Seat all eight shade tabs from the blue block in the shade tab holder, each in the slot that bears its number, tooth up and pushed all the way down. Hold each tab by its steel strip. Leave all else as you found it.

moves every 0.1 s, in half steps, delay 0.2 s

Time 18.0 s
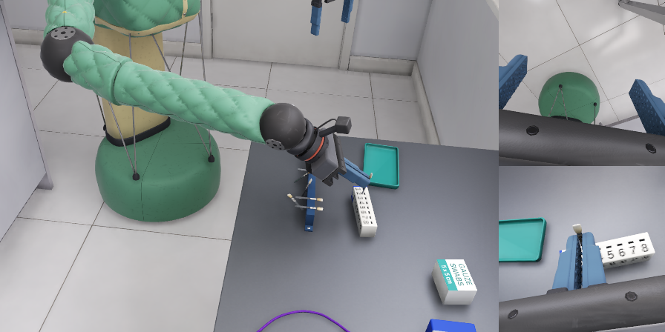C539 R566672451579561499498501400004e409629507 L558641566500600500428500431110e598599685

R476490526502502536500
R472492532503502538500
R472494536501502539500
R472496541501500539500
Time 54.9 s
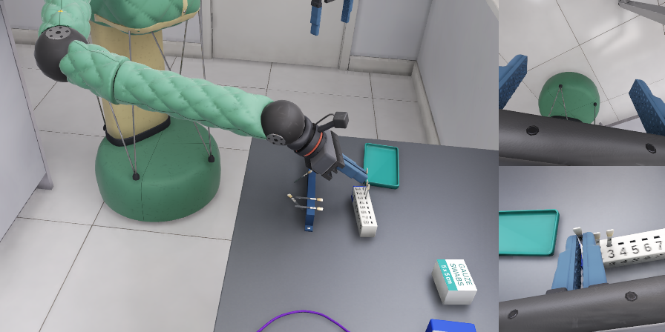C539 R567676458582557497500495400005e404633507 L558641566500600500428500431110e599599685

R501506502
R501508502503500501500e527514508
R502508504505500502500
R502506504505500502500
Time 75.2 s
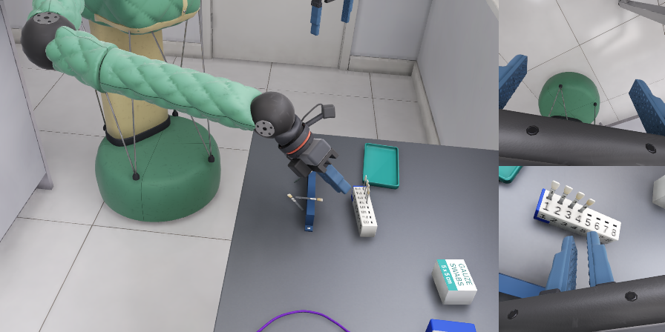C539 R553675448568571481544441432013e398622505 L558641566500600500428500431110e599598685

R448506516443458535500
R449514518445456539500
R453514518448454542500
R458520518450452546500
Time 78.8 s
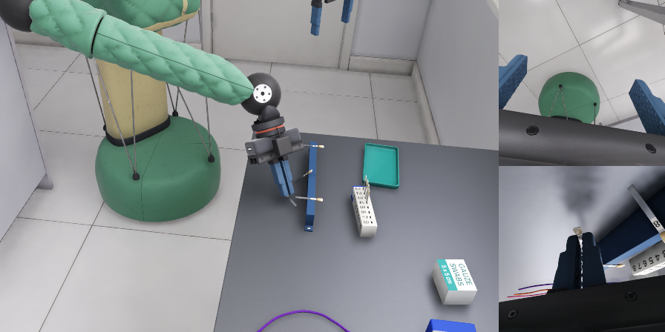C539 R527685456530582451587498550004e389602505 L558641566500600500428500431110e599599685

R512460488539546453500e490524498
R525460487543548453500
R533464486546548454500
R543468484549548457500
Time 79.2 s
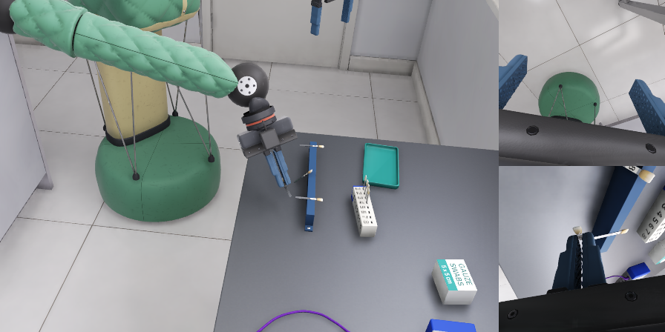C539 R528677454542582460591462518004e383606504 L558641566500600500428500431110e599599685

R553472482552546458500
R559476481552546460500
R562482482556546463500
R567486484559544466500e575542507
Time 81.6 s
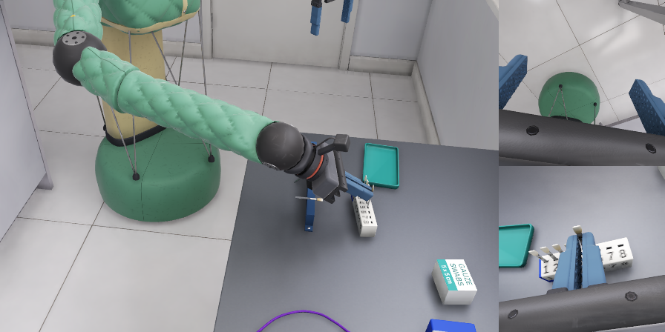C539 R568674443585552502500505400004e412636509 L558641566500600500428500431110e599598685

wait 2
R499498503
R499500503
R499502503
R499500503
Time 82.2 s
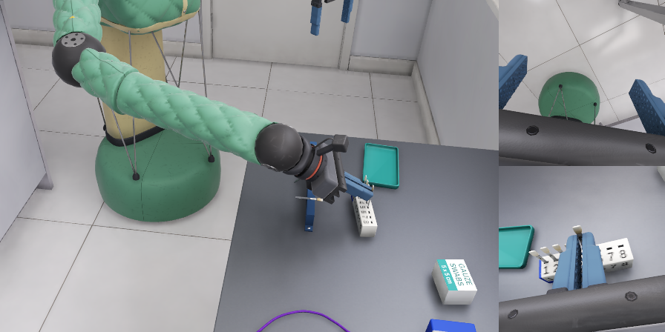C539 R567674443585552502500505400004e412637510 L558641566500600500428500431110e599598685

R499502503
R500502504
hold
hold
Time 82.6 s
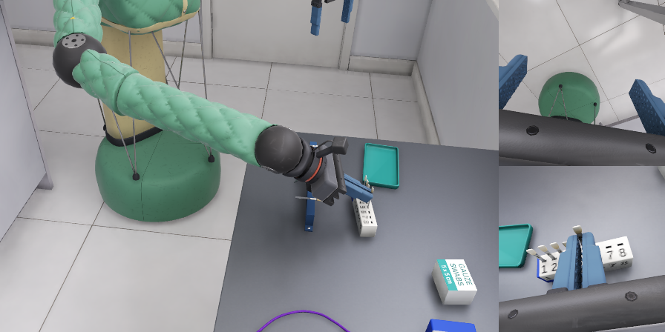C539 R567675443586552503500505400004e413638510 L558641566500600500428500431110e599598685

hold
hold
R498498501500500496500
R496502502501500493500
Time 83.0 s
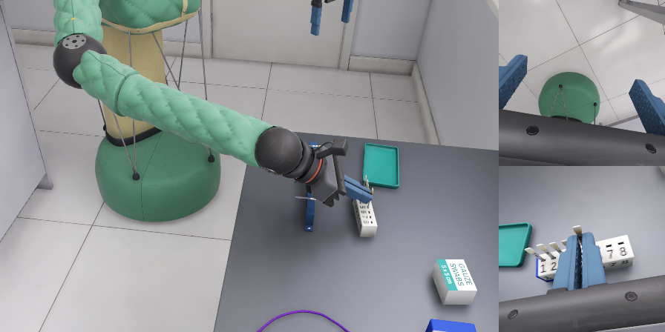C539 R568676443585552502500505400004e413638510 L558641566500600500428500431110e599598685

R497508503500500496500
R500506504497500499500
R500506504496500502500
R500508504494500502500
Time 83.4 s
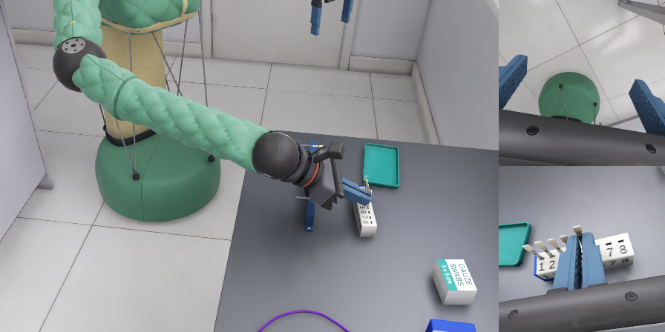C539 R567678443587549503500505400004e412640510 L558641566500600500428500431110e599598685

R502508504494500502500
R502504504496500502510
R499500503499500503505
hold
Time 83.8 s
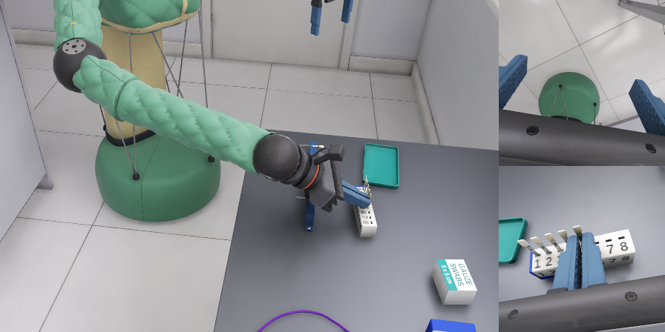C539 R568680443586550501500502400004e412641510 L558641566500600500428500431110e599598685

hold
hold
R499494503
hold
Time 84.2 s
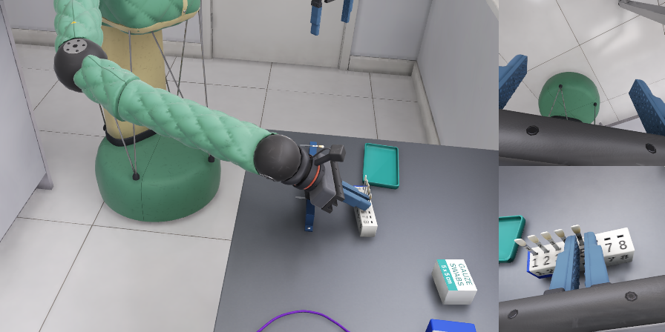C539 R567681443586551501500502400008e412641510 L558641566500600500428500431110e599598685

hold
hold
hold
hold
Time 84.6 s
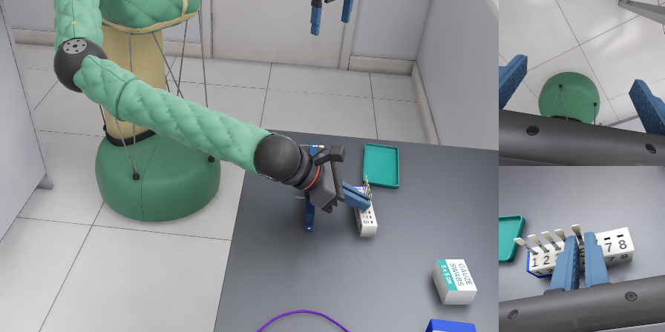C539 R567680443586551501500502400008e412640510 L558641566500600500428500431110e599598685

hold
hold
R493494503
R486492504498500501506
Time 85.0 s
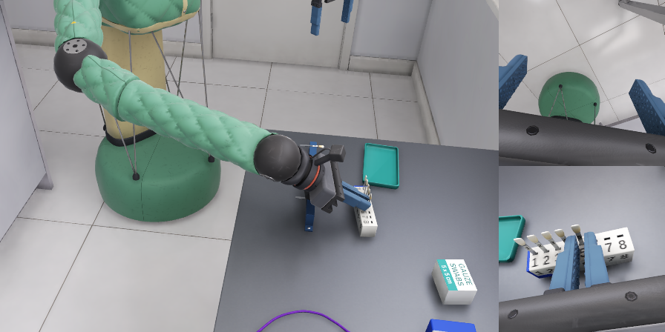C539 R567680443586551501500502400008e412640510 L558641566500600500428500431110e599598685

R485490504500500511500
R487486510501500522500
R487482516501500532500
R482484523501498537500
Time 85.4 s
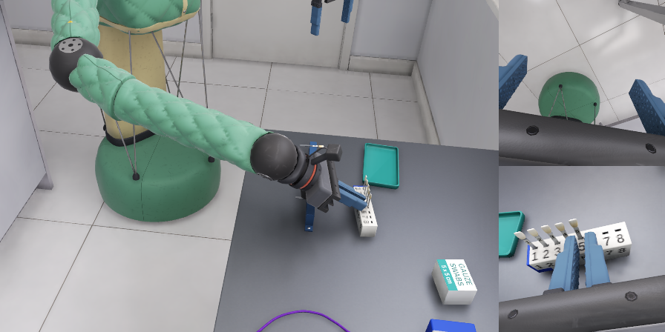C539 R565680443583555501500502400014e411636509 L558641566500600500428500431110e599598685

R479482533501498539500
R477486538502500540500
R476488545502500540500
R476488552502500540500e549450512
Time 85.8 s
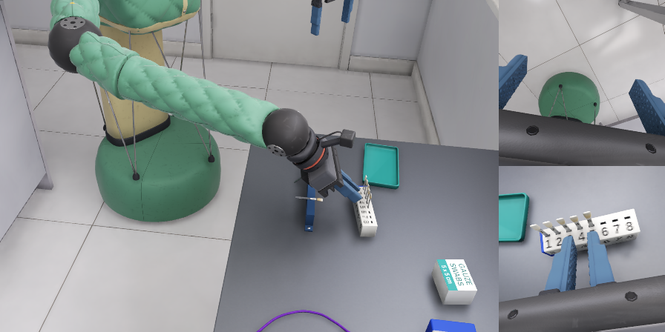C539 R561677448566575503500504400014e414622508 L558641566500600500428500431110e599598685

R474490555502500540500
R476490560500498541500
R475494563500498541500
R478494566502500540500
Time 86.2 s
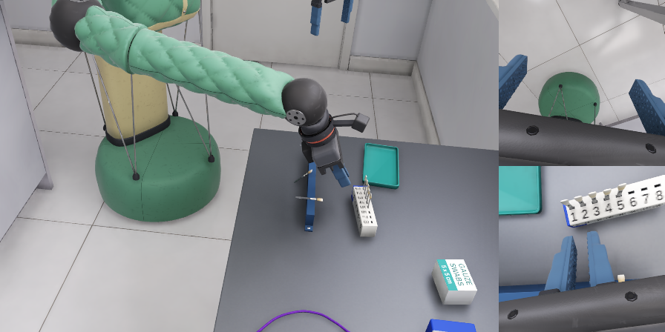C539 R556676459542591504498505400014e418611509 L558641566500600500428500431110e599599685

R476494565502500540500
R477496569500500541500
R478498564500500541500
R482500564502498540500
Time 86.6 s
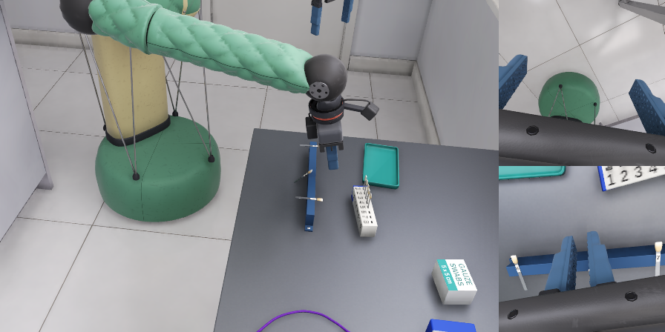C539 R551676472514599505497506400014e425603512 L558641566500600500428500431110e599599685

R482502560502498540500
R483504557500500541500
R485504550500500541500
R487504545500500541500
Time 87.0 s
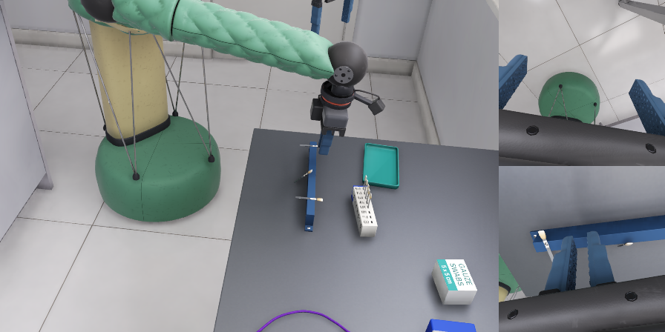C539 R548676484486599506496505400014e436600516 L558641566500600500428500431110e599599685

R490506537500500541500
R493506529501500539500
R495508519501498532500
R496506511500498526500
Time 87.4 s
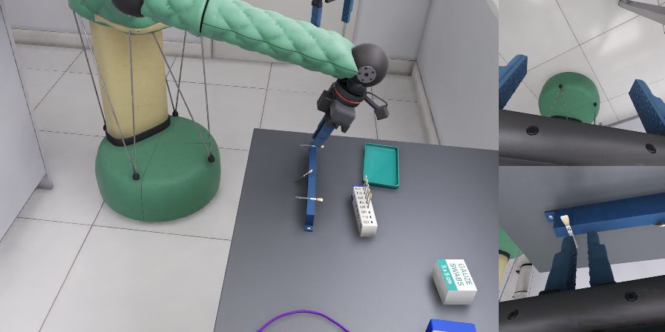C539 R546678492458590506494504400014e450601523 L558641566500600500428500431110e599599685

R495502504499500518500
hold
R496498502499500503500
hold
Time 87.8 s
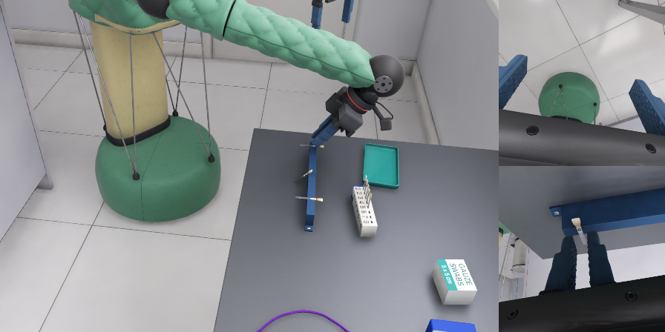C539 R545679494443582507493503400014e457604528 L558641566500600500428500431110e599599685

hold
hold
R496504502
R496510502
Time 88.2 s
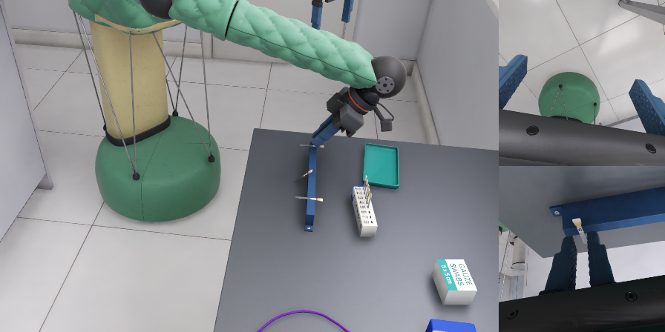C539 R546679494443582506494503400014e458604528 L558641566500600500428500431110e599599685

R496510500
R497506499
hold
hold
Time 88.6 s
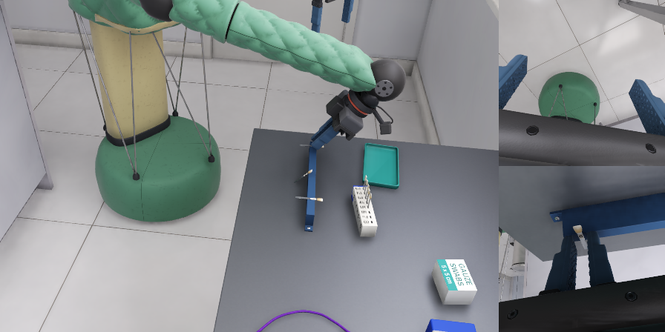C539 R545682494443582506494503400014e458605528 L558641566500600500428500431110e599599685

R496496502500500500493
hold
R496498502
hold
hold
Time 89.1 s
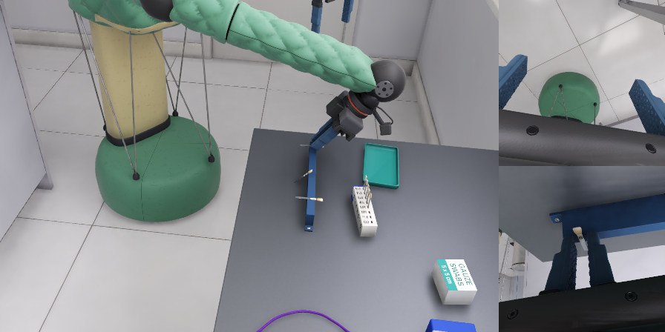C539 R546682494443582506494503400004e458605528 L558641566500600500428500431110e599599685

hold
R496492502
R496486502501500497500
R497480497502500488500
R498478494501500478500
R498474486502500469500
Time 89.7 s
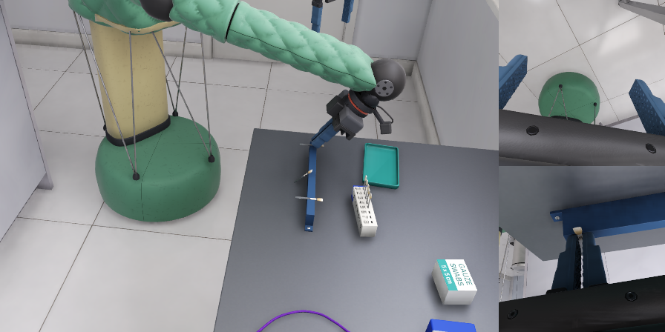C539 R546680494444583506494504400005e456604527 L558641566500600500428500431110e599599685

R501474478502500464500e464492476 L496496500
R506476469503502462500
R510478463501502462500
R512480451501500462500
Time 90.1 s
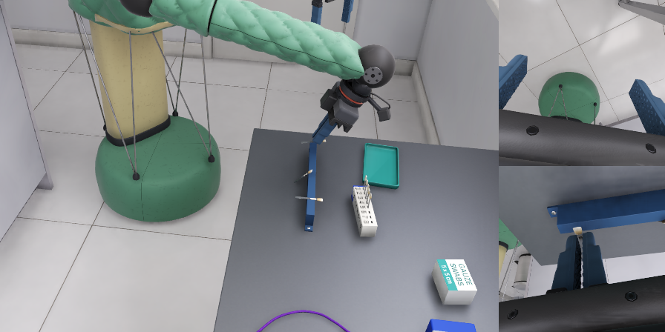C539 R546676490464593507495506400005e444599520 L558641566500600500428500431110e599598685

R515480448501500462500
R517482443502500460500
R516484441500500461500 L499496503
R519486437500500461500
